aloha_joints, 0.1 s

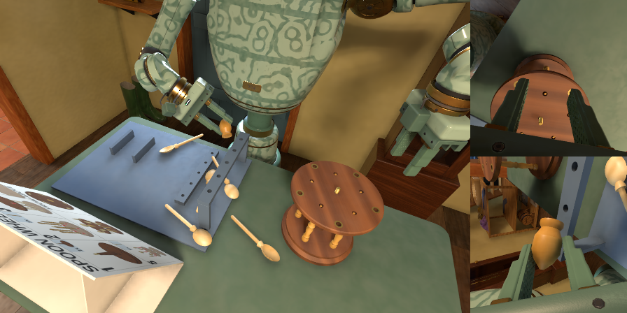R joints 21 23 -34 113 -130 94 -7, 332 -3 167, -16 82 -55, 38 -46 -80, 31. L joints -33 109 26 117 124 -87 -4, 365 395 251, 0 0 -100, 91 42 0, 44. Torso joints 469. Camera 833 224 581, -68 -25 -69, -41 91 6
[-0.578, 1.901, 0.452, 2.045, 2.169, -1.520, -0.072, 0.40, 0.374, 0.410, -0.598, 1.968, -2.261, 1.641, -0.128, 0.28, 0.469]

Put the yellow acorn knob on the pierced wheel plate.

[-0.552, 1.916, 0.419, 2.056, 2.170, -1.500, 0.085, 0.40, 0.422, 0.313, -0.606, 1.938, -2.331, 1.671, 0.084, 0.00, 0.469]
